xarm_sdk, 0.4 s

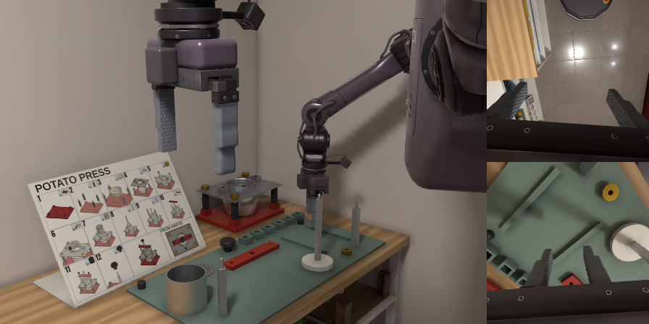R 341 -537 104, 0 -1 -100, -42 91 -1, 42. L 377 289 480, 0 -1 -100, -78 62 -1, 110. Base. Camera 182 806 615, 25 -93 -26, -97 -25 -1
right.set_servo_cartesian([340.8, -537.2, 104.4, -179.7, 0.0, -155.0])
right.set_gripper_position(322)
left.set_servo_cartesian([376.8, 288.8, 480.0, -179.6, -0.4, -128.4])
left.set_gripper_position(850)
base.move(0.0, 0.0, 0.0)

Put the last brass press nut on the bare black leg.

right.set_servo_cartesian([340.9, -546.0, 99.0, -180.1, 0.0, -155.0])
left.set_servo_cartesian([377.9, 277.1, 482.5, -180.0, 0.1, -128.5])
base.move(4.5, 25.4, -2.3)
